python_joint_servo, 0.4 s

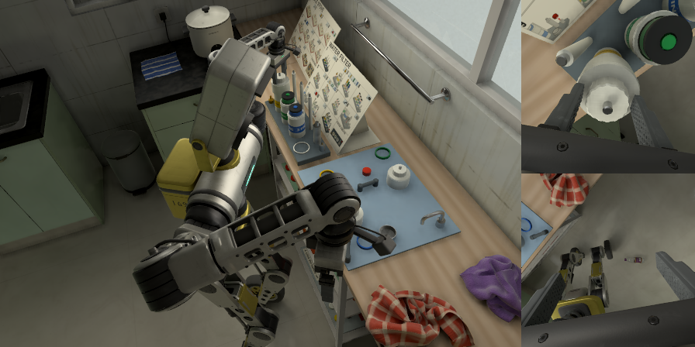R joints -16 138 44 92 -42 102 -147, 368 -270 479, 0 0 -100, 0 -100 0, 110. L joints 83 130 -89 71 -84 88 -80, 6 720 199, 0 0 -100, -35 -94 0, 57. Torso joints 446. Base. Camera 412 -639 1158, -26 63 -74, 96 26 -12
right.servo_j([-0.284, 2.406, 0.762, 1.611, -0.741, 1.785, -2.557])
right.gripper.move(0.110)
left.servo_j([1.445, 2.269, -1.548, 1.239, -1.471, 1.529, -1.391])
left.gripper.move(0.057)
torso.move(0.446)
base.move(0.000, 0.000, 0.000)

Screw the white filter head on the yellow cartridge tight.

right.servo_j([-0.284, 2.407, 0.762, 1.610, -0.741, 1.786, -2.557])
left.servo_j([1.432, 2.269, -1.548, 1.238, -1.458, 1.521, -0.517])
